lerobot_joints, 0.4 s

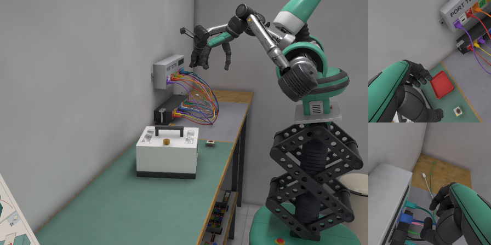R joints 131 16 -115 79 -89 102 -26, 600 -116 215, 32 5 -95, -7 -100 -8, 6, tips 18 32 106, 18 63 108, 7 43 74, -10 40 66, -22 39 59. L joints -29 85 85 131 94 -97 36, 373 332 308, 0 0 -100, -100 0 0, 61, tips 15 -9 125, 21 -85 126, 4 -85 125, -12 -86 122, -27 -87 110. Torso joints 189. Base. Camera 54 1741 538, 29 -91 -30, -95 -31 1
{"right_j1.pos": 131.3, "right_j2.pos": 15.5, "right_j3.pos": -114.9, "right_j4.pos": 79.0, "right_j5.pos": -88.9, "right_j6.pos": 102.1, "right_j7.pos": -25.8, "right_grip.pos": 7, "right_thumb_x.pos": 17.6, "right_thumb_y.pos": 31.8, "right_thumb_z.pos": 106.2, "right_index_x.pos": 17.7, "right_index_y.pos": 63.0, "right_index_z.pos": 107.6, "right_middle_x.pos": 6.7, "right_middle_y.pos": 43.3, "right_middle_z.pos": 73.8, "right_ring_x.pos": -9.9, "right_ring_y.pos": 40.2, "right_ring_z.pos": 66.1, "right_little_x.pos": -21.7, "right_little_y.pos": 38.8, "right_little_z.pos": 59.1, "left_j1.pos": -28.6, "left_j2.pos": 84.8, "left_j3.pos": 84.8, "left_j4.pos": 131.0, "left_j5.pos": 94.4, "left_j6.pos": -96.7, "left_j7.pos": 36.1, "left_grip.pos": 63, "left_thumb_x.pos": 15.3, "left_thumb_y.pos": -9.2, "left_thumb_z.pos": 124.5, "left_index_x.pos": 20.9, "left_index_y.pos": -85.0, "left_index_z.pos": 125.6, "left_middle_x.pos": 4.1, "left_middle_y.pos": -84.7, "left_middle_z.pos": 125.3, "left_ring_x.pos": -12.4, "left_ring_y.pos": -85.6, "left_ring_z.pos": 121.6, "left_little_x.pos": -27.0, "left_little_y.pos": -87.1, "left_little_z.pos": 109.5, "t1.pos": 188.7, "forward.pos": 0.0, "left.pos": 0.0, "turn_left.pos": 0.0}

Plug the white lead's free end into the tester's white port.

{"right_j1.pos": 133.9, "right_j2.pos": 28.5, "right_j3.pos": -119.3, "right_j4.pos": 90.8, "right_j5.pos": -93.0, "right_j6.pos": 102.9, "right_j7.pos": -16.3, "right_grip.pos": 6, "right_thumb_x.pos": 17.4, "right_thumb_y.pos": 32.6, "right_thumb_z.pos": 106.7, "right_index_x.pos": 17.5, "right_index_y.pos": 63.0, "right_index_z.pos": 107.4, "right_middle_x.pos": 6.6, "right_middle_y.pos": 43.3, "right_middle_z.pos": 73.9, "right_ring_x.pos": -9.9, "right_ring_y.pos": 40.2, "right_ring_z.pos": 66.1, "right_little_x.pos": -21.2, "right_little_y.pos": 38.9, "right_little_z.pos": 59.5, "left_j1.pos": -28.6, "left_j2.pos": 84.8, "left_j3.pos": 84.9, "left_j4.pos": 130.9, "left_j5.pos": 94.4, "left_j6.pos": -96.8, "left_j7.pos": 36.1, "left_grip.pos": 63, "left_thumb_x.pos": 15.4, "left_thumb_y.pos": -8.9, "left_thumb_z.pos": 124.5, "left_index_x.pos": 20.9, "left_index_y.pos": -84.4, "left_index_z.pos": 125.6, "left_middle_x.pos": 4.1, "left_middle_y.pos": -84.4, "left_middle_z.pos": 125.3, "left_ring_x.pos": -12.4, "left_ring_y.pos": -85.8, "left_ring_z.pos": 121.6, "left_little_x.pos": -27.0, "left_little_y.pos": -87.2, "left_little_z.pos": 109.5, "t1.pos": 187.8, "forward.pos": 0.1, "left.pos": 0.0, "turn_left.pos": 0.0}
